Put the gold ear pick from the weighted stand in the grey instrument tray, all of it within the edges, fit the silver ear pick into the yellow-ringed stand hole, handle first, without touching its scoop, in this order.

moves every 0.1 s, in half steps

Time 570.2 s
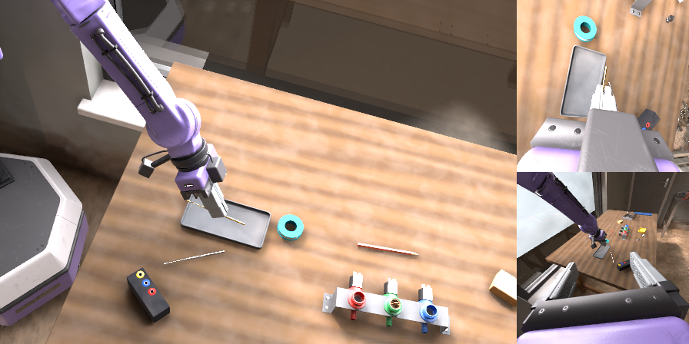C557 R411694372593531518523486404094e278675343 L512757389543585470474479406002e437650435

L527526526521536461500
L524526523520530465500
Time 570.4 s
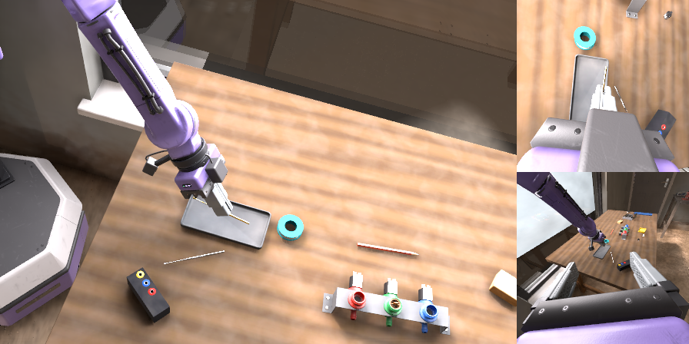C557 R411694372593531518523486404094e278675343 L514759391549582470464488408002e441650437

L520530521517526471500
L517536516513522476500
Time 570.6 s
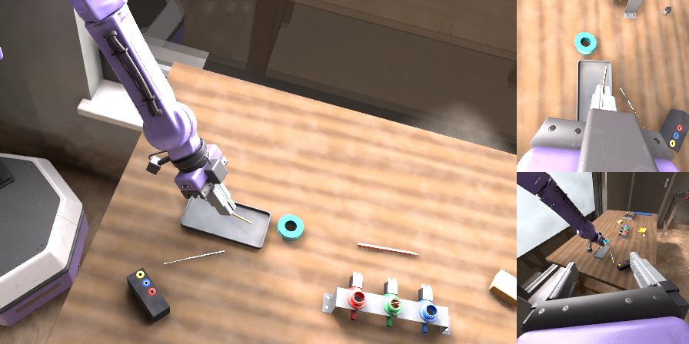C557 R411694372593531518523486404094e278675343 L516762393553579470457495410002e445651439

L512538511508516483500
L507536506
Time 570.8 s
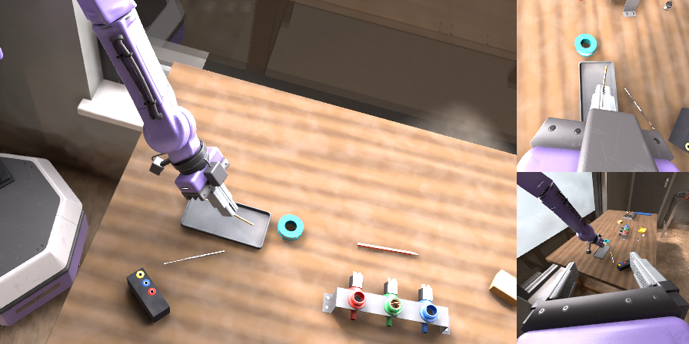C557 R411694372593531518523486404094e278675343 L517765394555577469452499412002e448653441

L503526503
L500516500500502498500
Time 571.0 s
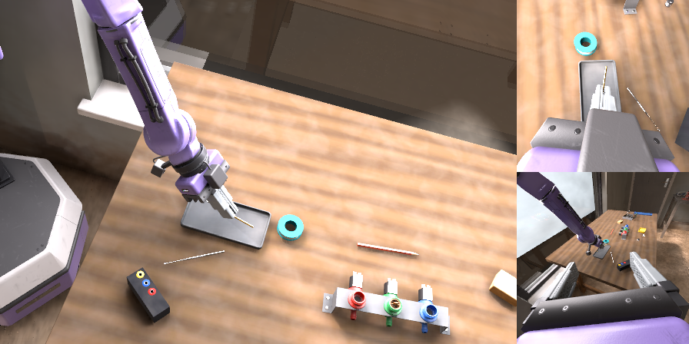C557 R411694372593531518523486404094e278675343 L517767394556577469452500413002e451654441

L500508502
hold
